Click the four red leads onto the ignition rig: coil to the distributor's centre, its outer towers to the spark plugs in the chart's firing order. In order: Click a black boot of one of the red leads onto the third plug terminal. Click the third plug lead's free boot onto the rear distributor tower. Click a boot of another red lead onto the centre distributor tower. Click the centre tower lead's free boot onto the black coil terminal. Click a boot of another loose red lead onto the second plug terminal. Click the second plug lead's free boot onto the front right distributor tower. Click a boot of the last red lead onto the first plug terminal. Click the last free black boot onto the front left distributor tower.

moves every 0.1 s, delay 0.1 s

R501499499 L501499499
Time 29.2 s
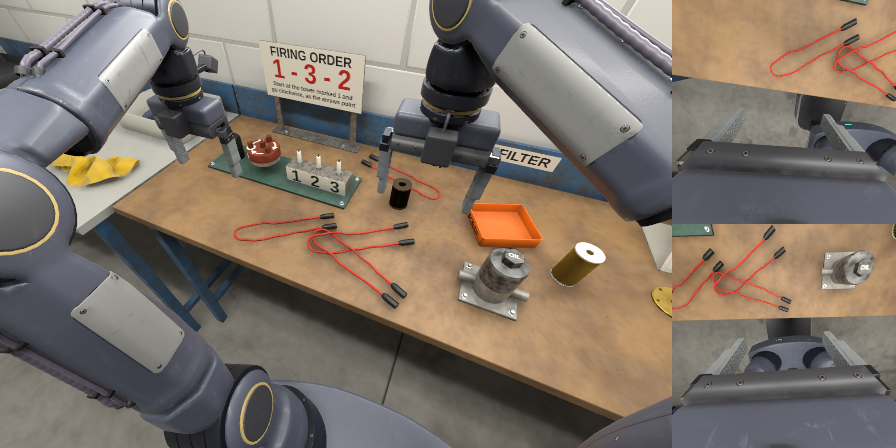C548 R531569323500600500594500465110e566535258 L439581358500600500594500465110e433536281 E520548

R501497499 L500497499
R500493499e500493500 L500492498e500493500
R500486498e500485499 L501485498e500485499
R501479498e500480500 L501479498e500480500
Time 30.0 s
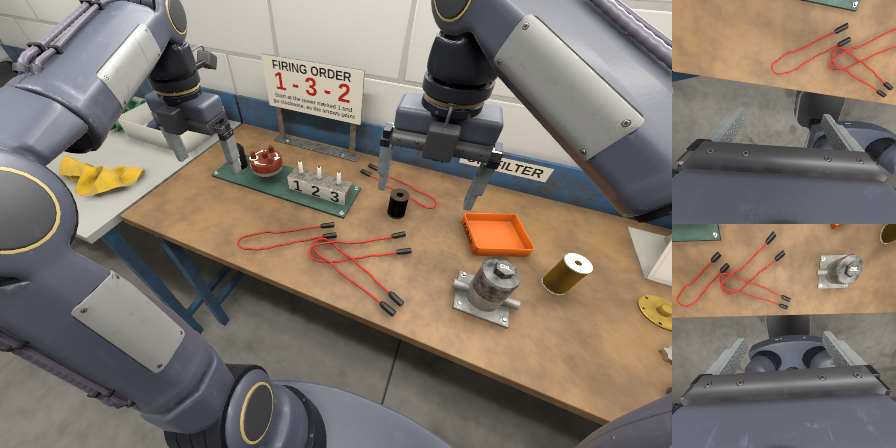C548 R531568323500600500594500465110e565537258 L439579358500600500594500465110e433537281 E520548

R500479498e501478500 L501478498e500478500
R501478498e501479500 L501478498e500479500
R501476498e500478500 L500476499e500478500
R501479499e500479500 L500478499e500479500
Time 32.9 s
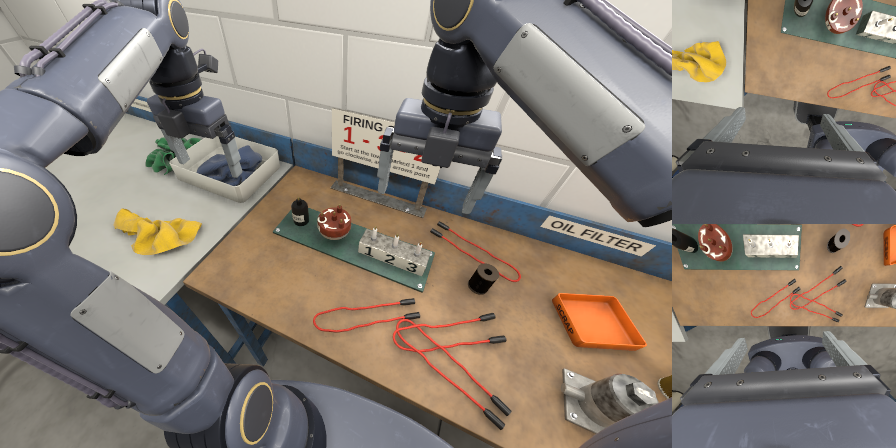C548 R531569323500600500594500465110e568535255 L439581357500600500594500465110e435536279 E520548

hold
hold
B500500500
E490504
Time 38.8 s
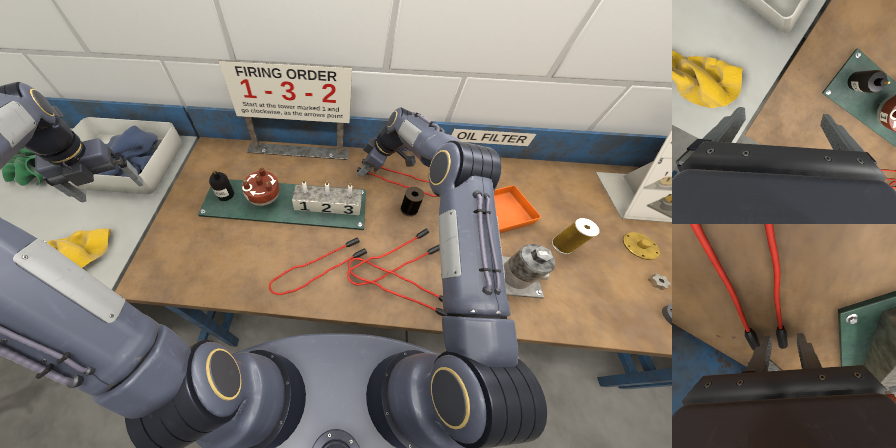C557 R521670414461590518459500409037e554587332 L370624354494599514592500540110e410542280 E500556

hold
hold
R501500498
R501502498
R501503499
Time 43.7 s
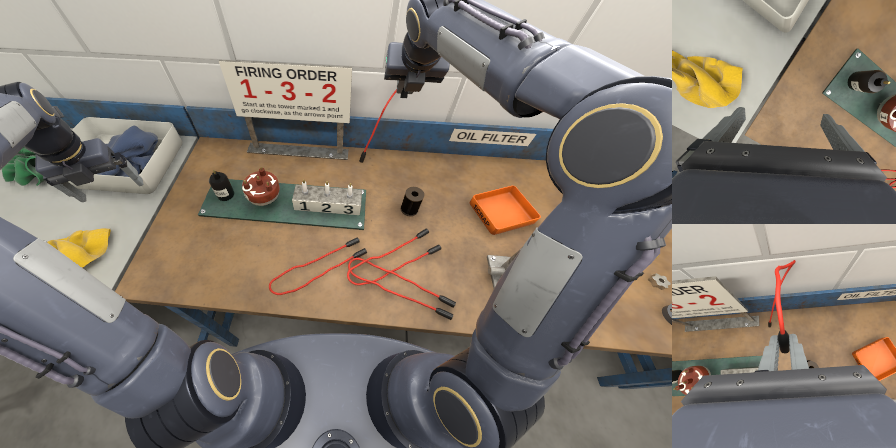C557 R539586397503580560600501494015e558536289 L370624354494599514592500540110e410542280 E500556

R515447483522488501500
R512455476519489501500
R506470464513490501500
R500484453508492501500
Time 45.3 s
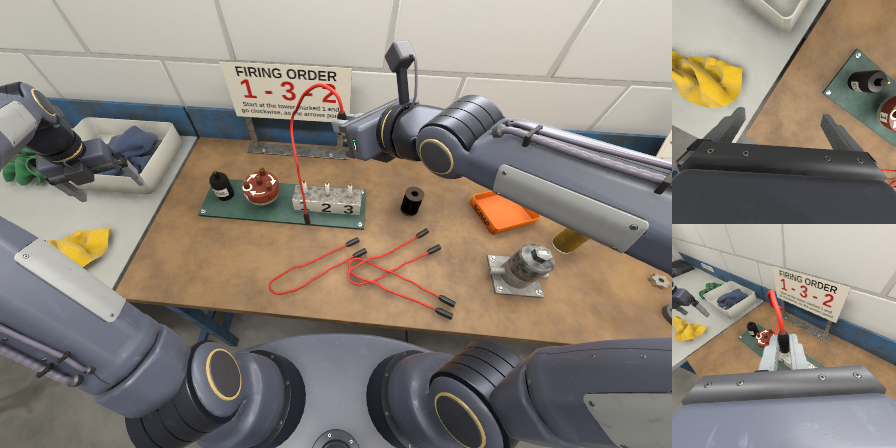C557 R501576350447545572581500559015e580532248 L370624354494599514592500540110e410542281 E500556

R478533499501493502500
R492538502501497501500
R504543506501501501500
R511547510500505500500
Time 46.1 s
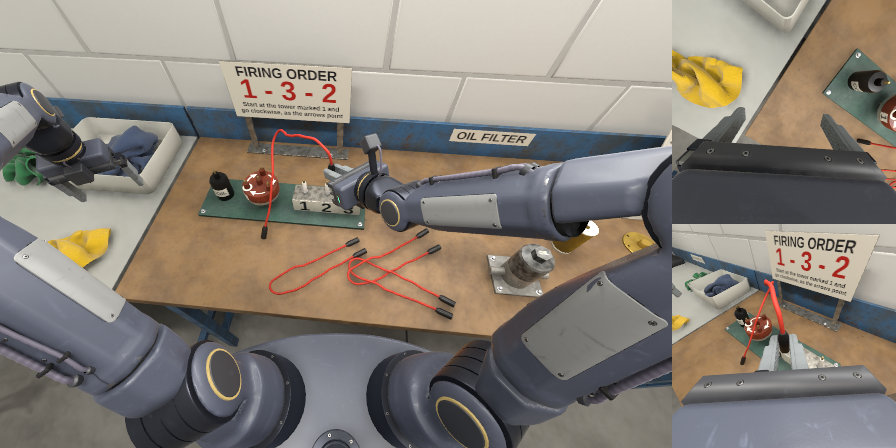C557 R498614358450543575583501555014e564531272 L370624354494599514592500540110e410542281 E500556

R527540530500517500500
R520531529501513500500
R513522527501508500500
R508516523
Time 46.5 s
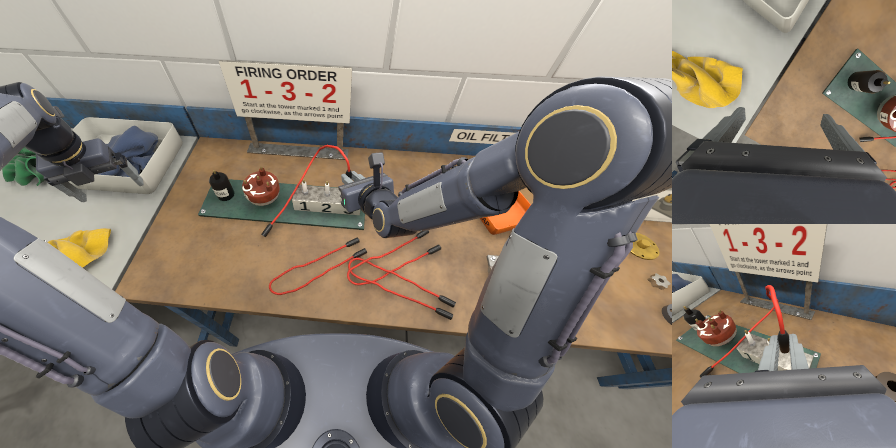C557 R507629369466543584593500537015e552536290 L370624354494599514592500540110e410542281 E500556

R504509515
R502505508
R501501503
hold
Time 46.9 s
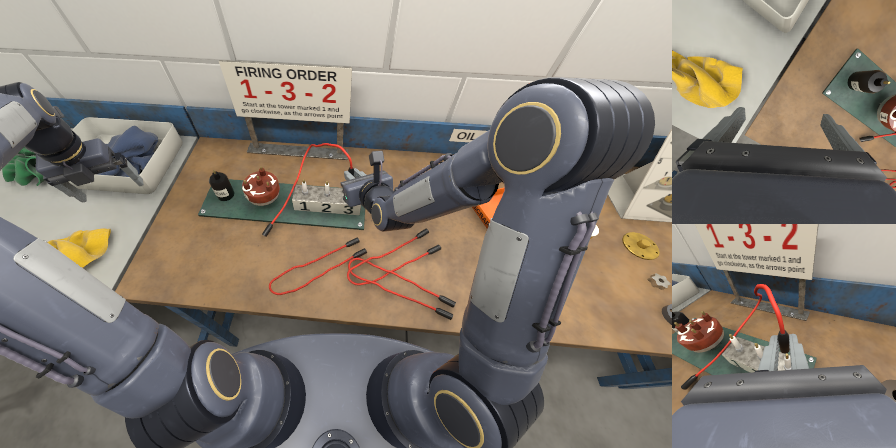C557 R509634377469542585594500535015e550540297 L370624354494599514592500540110e410542280 E500556

hold
hold
hold
R501501499
R501504499
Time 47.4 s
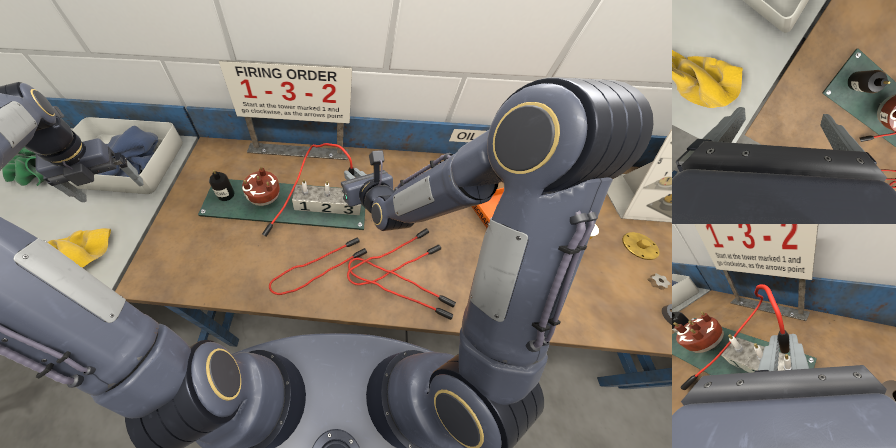C557 R509635377469542585594500535015e550541298 L370624354494599514592500540110e410542280 E500556

R501507500
R501509500501500501500
R501509500
R501508499501500500500
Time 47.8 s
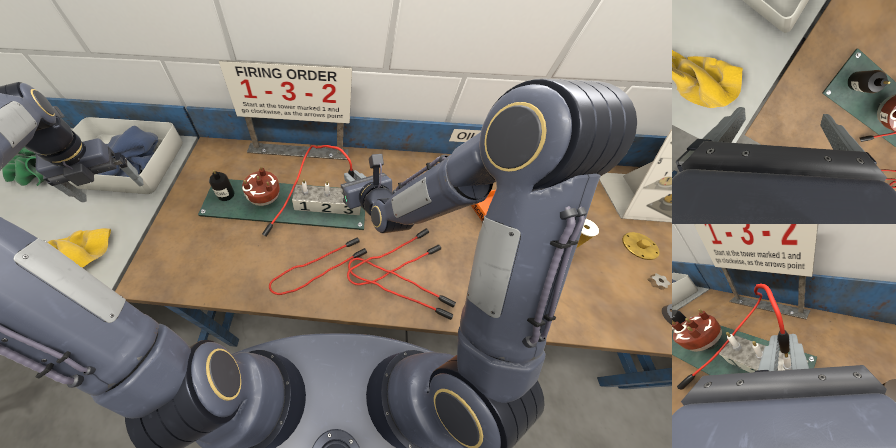C557 R509638378468542585594500535015e549543301 L370624354494599514592500540110e410542281 E500556

R501507499
R501509499
R501510499
R501512499
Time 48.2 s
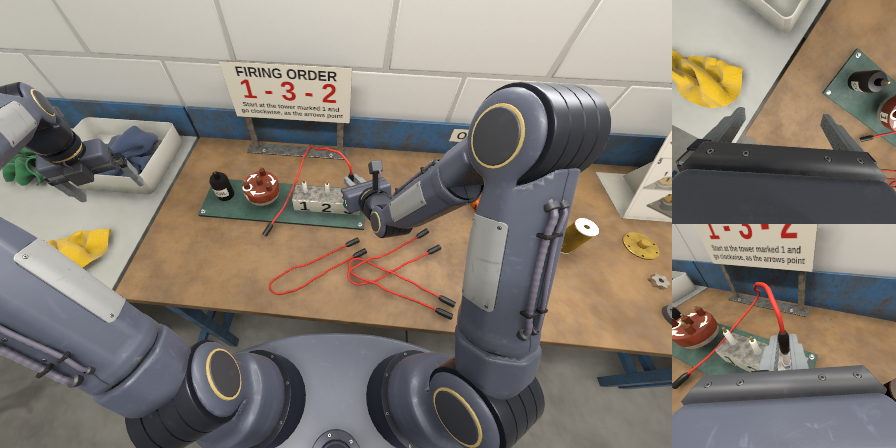C557 R509641378468541586594500535015e548545304 L370624354494599514592500540110e410542281 E500556

R501517499
R501520499
R501522499
R501523500
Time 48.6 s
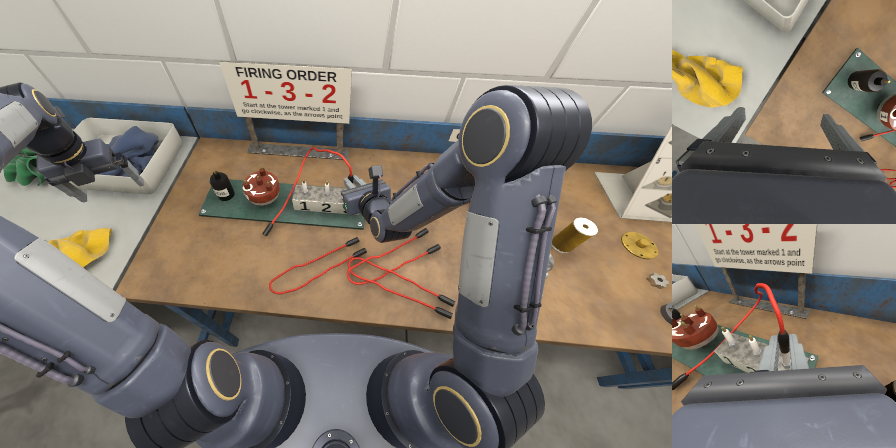C557 R509642379468537587594500535015e547548308 L370624355494599514592500540110e410542282 E500556

hold
R501520499
hold
hold
R501514499
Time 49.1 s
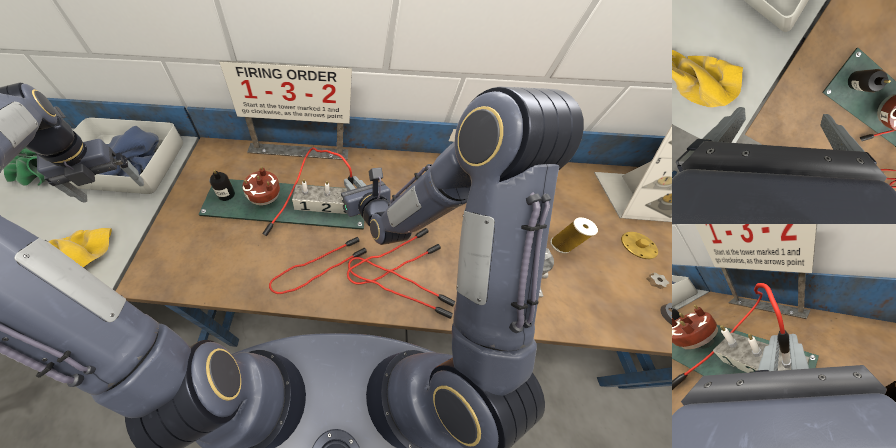C557 R509643379468536588594500534015e547549309 L370624355494599514592500540110e410542282 E500556

R501509499
R501503499
R501498499
R500497499
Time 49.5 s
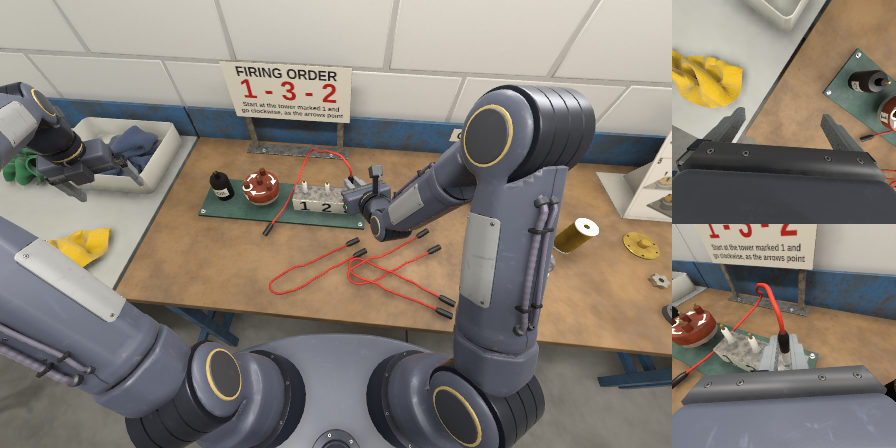C557 R509643378468540586594500535014e547547306 L370624354494599514592500540110e410542281 E500556

hold
hold
hold
R501497499501500501511
R501498499
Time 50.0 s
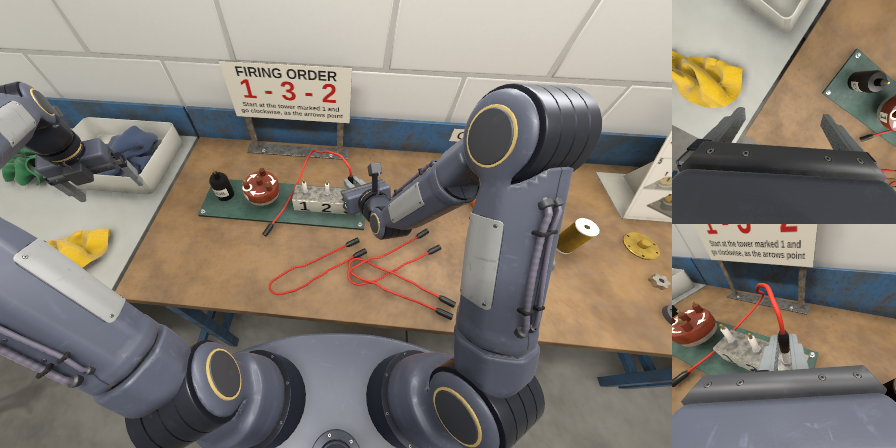C557 R509643378469542585594500535014e547546305 L370624354494599514592500540110e410542280 E500556

hold
R501502498500500500500
R501502498
R502500498
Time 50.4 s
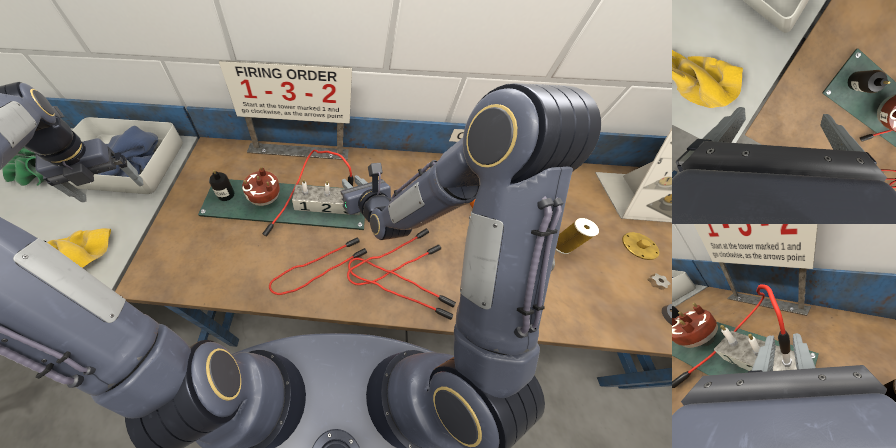C557 R509642378468541586594500535025e547546305 L370624354494599514592500540110e410542280 E500556

R503498495
R504496492
R506493486499499500500
R508490479498498499500
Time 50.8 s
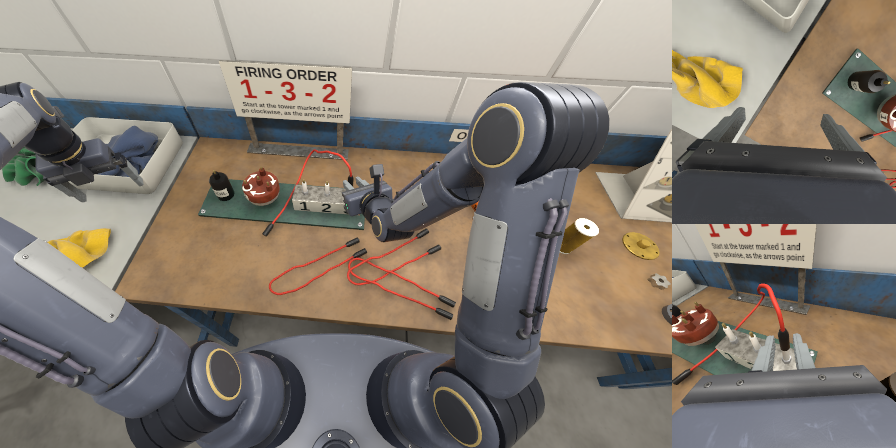C557 R509642376468541586594500535025e548545304 L370624354494599514592500540110e410542280 E500556

R510487472495495498500
R509486468490492497511
R500487469485489495500
R487492474481487494500
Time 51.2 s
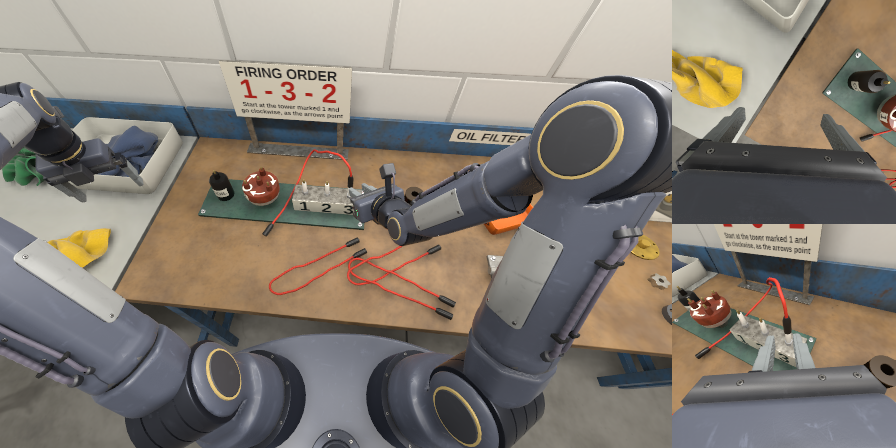C557 R513636364463551577590501543025e557538293 L370624354494599514592500540110e410542281 E500556

R470498482478488493500
R457504490477492492500
R447508493476498492500
R444508494476504492500
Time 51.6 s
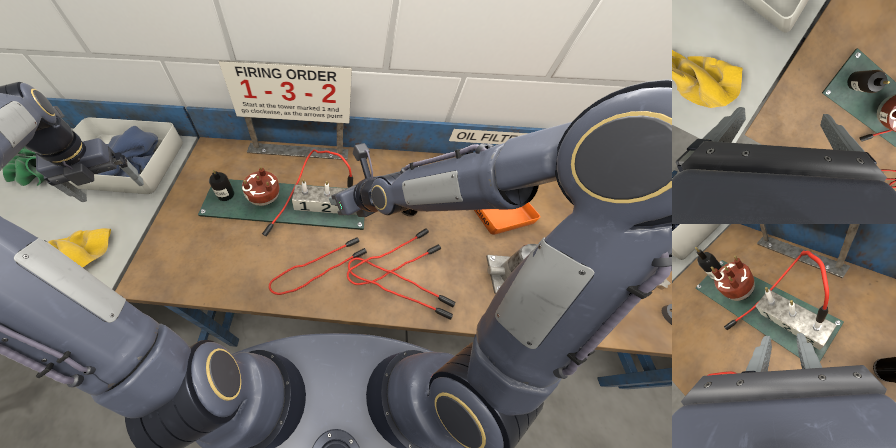C557 R498636358460576551584508554036e557534285 L370624354494599514592500540110e409542281 E500556

R447508495477510494500e440510510
R452509496478515496500
R460512497480519498500
R464514496482522499500
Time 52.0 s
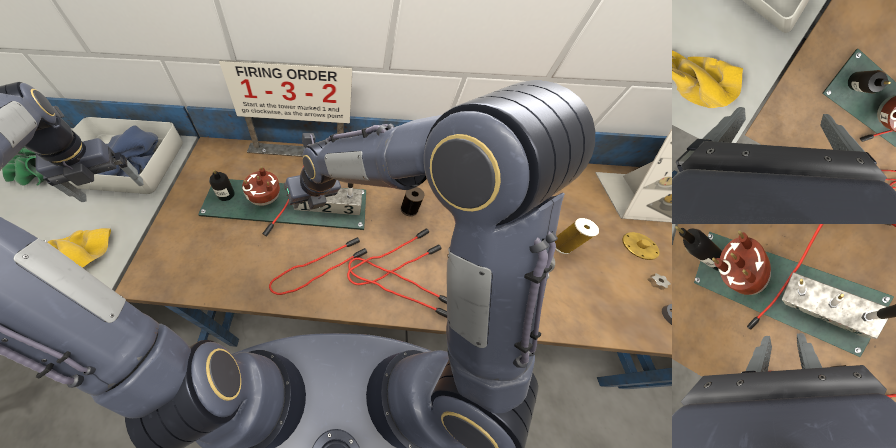C557 R476640357473592528592516535036e532538289 L370624354494599514592500540110e410542281 E500556

R469516496484524501500
R473518497485524502500
R475520497486525504500
R477521497487525505500
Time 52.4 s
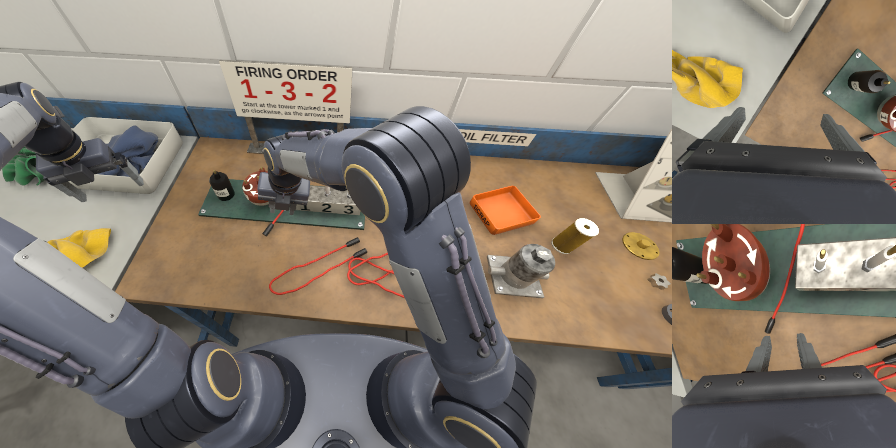C557 R463648355479597513598521496036e515547293 L370624354494599514592500540110e410542280 E500556

R479521497489524506500
R481521498490522506500
R485520499493516504500
R490519500496511503500
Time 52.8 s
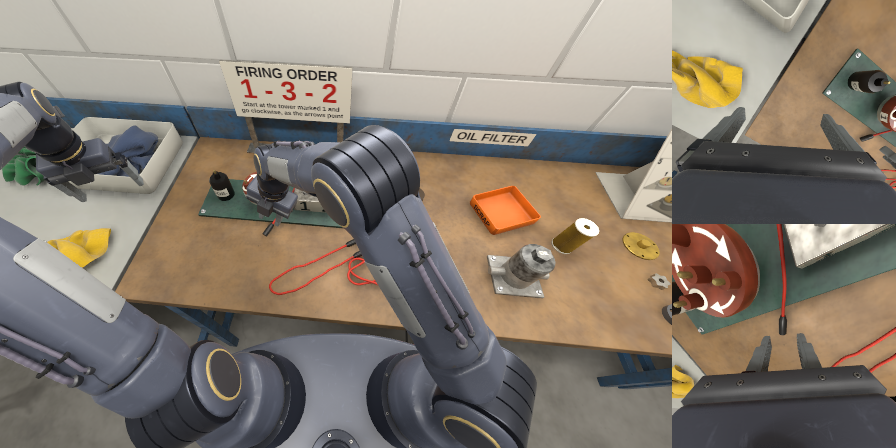C557 R454657355475597505588525460036e507555298 L370624354494599514592500540110e410542280 E500556

R496515501498505502500
R500510501
R501504500
hold
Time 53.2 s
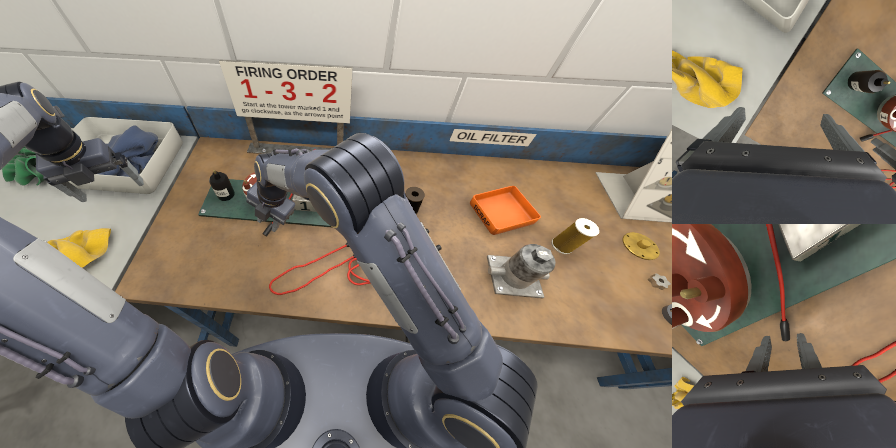C557 R452663355474596504585525453036e504560301 L370624354494599514592500540110e410542280 E500556

hold
hold
R500500500501501497500
R500502500501502494500
R499505500500502490500
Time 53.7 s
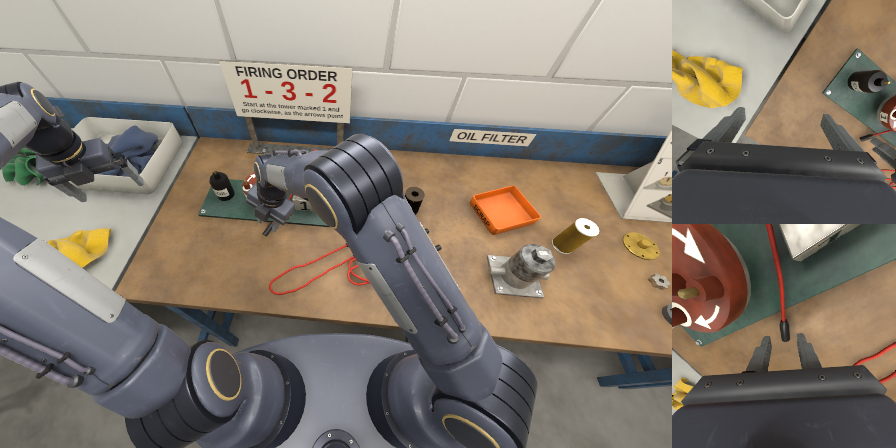C557 R452663355474596504585525454036e503561300 L370624354494599514592500540110e410542280 E500556

R499506501500503487500
R499507501500503485500
R499509501500503486500
R500513501500502490500
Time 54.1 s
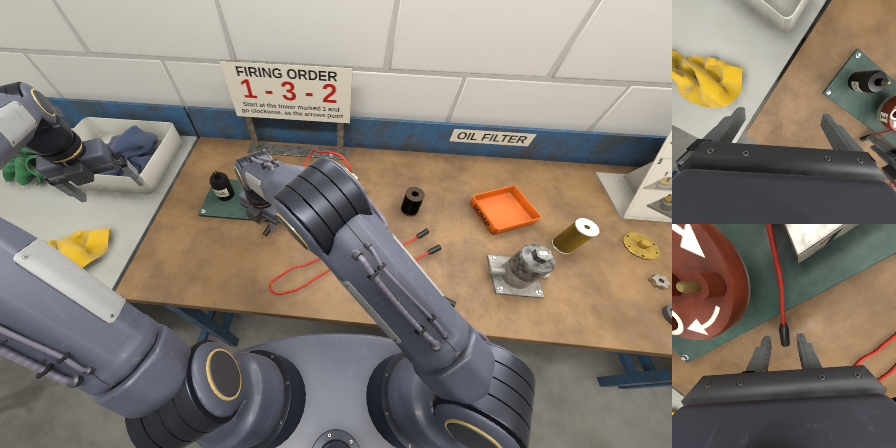C557 R451666356493600505586509450036e494568297 L370624354494599514592500540110e410542280 E500556

R501516501501501495500
R502513500501501498500
R501506500
R501502500
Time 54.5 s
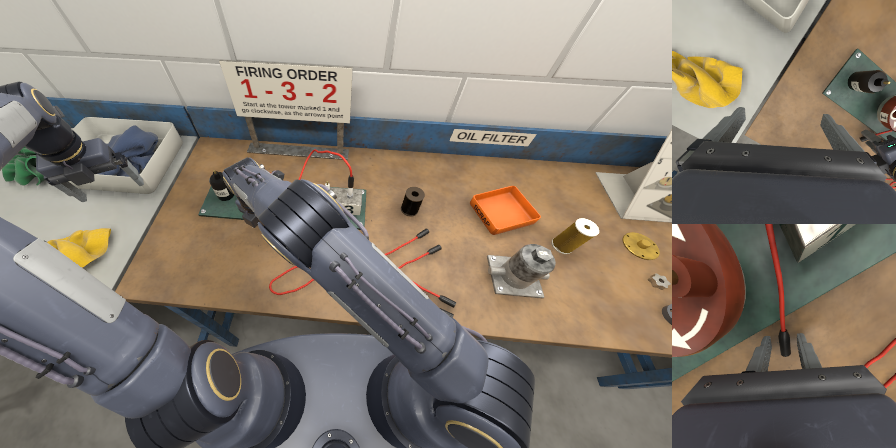C557 R451672357503600505585500448036e489575297 L370624354494599514592500540110e410542280 E500556

hold
hold
R501499498500500500463
hold
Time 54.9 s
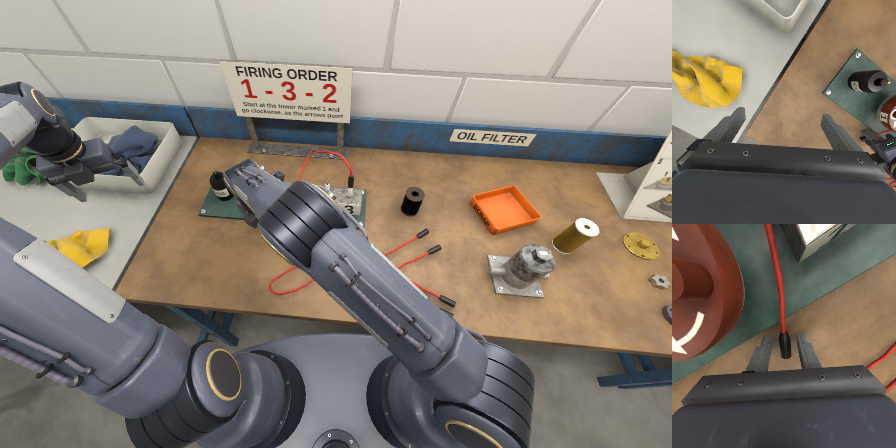C557 R451673357503600506585500448036e489576298 L370624354494599514592500540110e410542280 E500556

R501499499
hold
hold
hold
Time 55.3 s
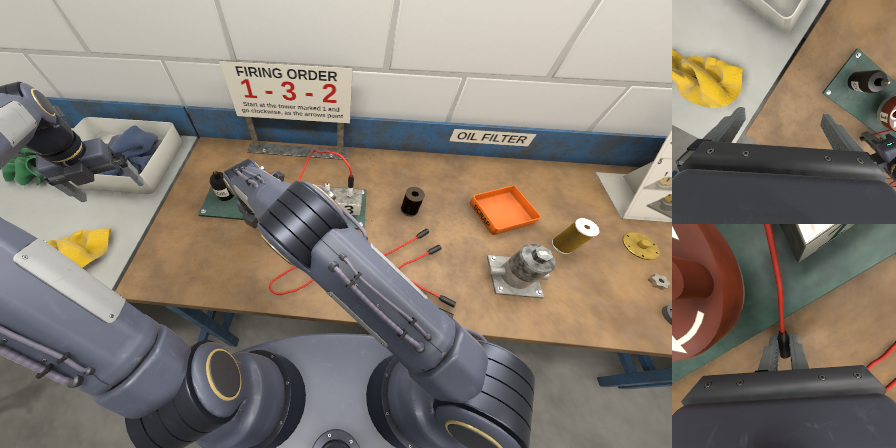C557 R451673357503600506585500448015e489576297 L370624354494599514592500540110e410542280 E500556

hold
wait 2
Re503500504
Re510498511
Re516497517
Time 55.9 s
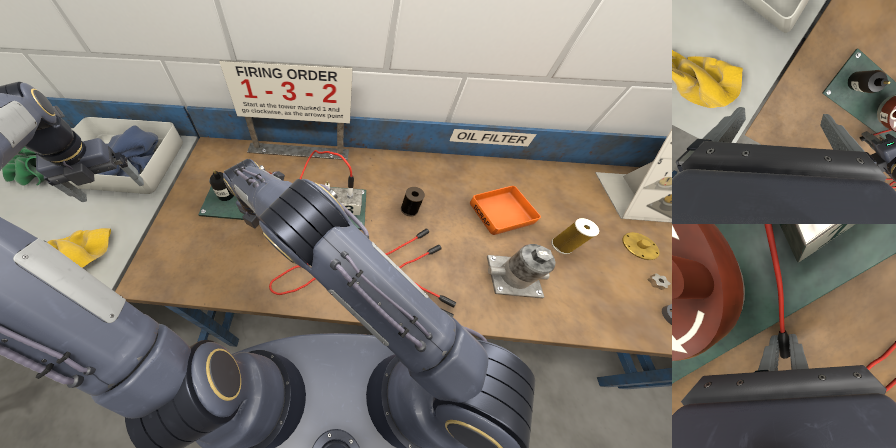C557 R451673357503600506585500448014e489576298 L370624354494599514592500540110e410542280 E500556

Re518498519
Re518500519
Re518502518
Re518504519
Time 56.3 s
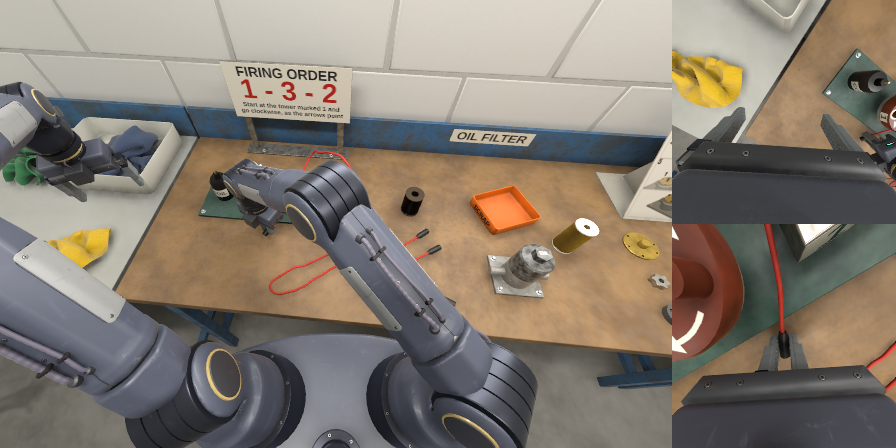C557 R451673357503600506585500448014e496574305 L370624354494599514592500540110e410542280 E500556

Re517505518
Re517507518
Re516510518
Re517511517
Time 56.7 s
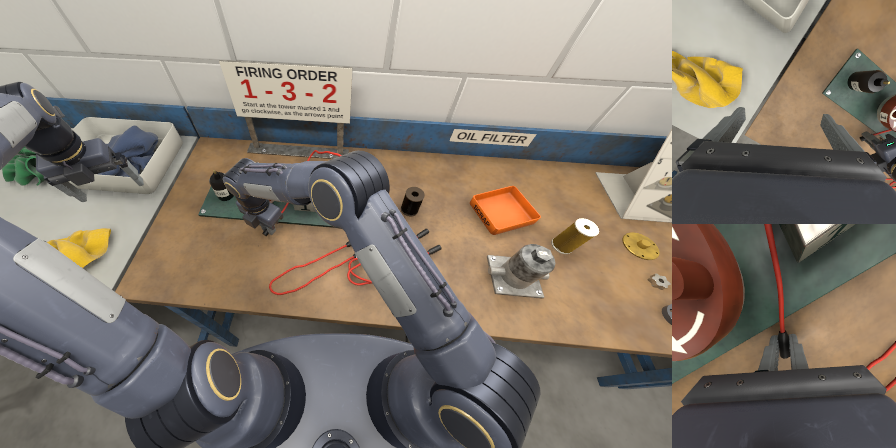C557 R451673357503600506585500448014e504576313 L370624354494599514592500540110e410542280 E500556

Re517513517
Re517515517
R501499499e515515515
R501496499e509508508
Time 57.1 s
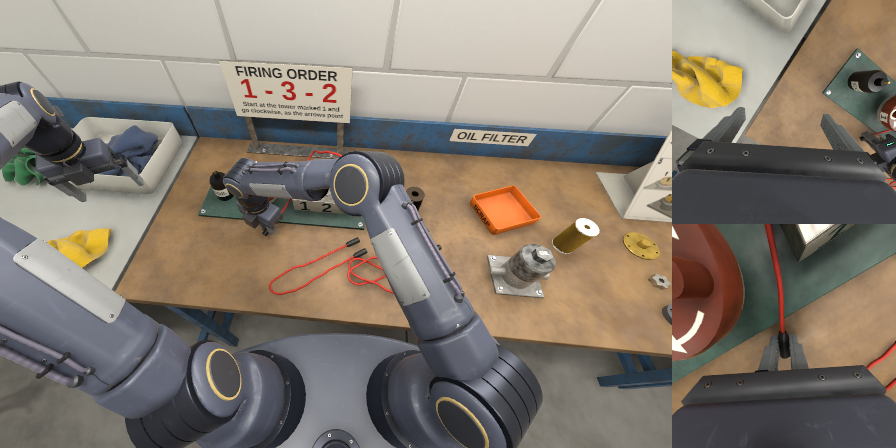C557 R451673357503600506585500448014e511580320 L370624354494599514592500540110e410542280 E500556

R501491499500499500500
R501484498502498499500
R500478498506496497500
R499472498511494495500
